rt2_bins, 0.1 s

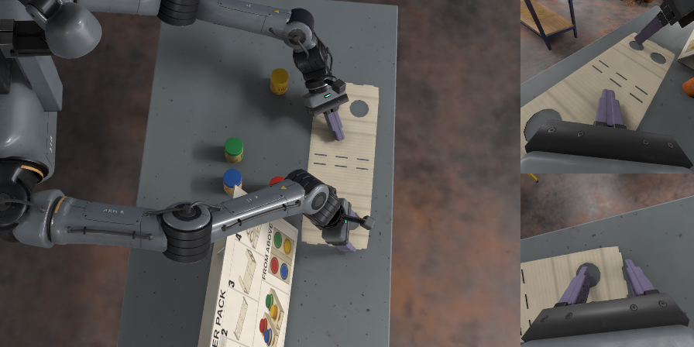R 740 -210 23, 42 -5 -91, -16 -99 -1, 63. L 731 43 20, 33 -75 -57, -91 -40 0, 0. Base. Camera 460 -774 1965, 4 35 -94, 100 -4 2

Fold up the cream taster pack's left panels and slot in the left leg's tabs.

0 128 128 126 128 128 128 84 128 128 125 128 128 128 254 128 128 128
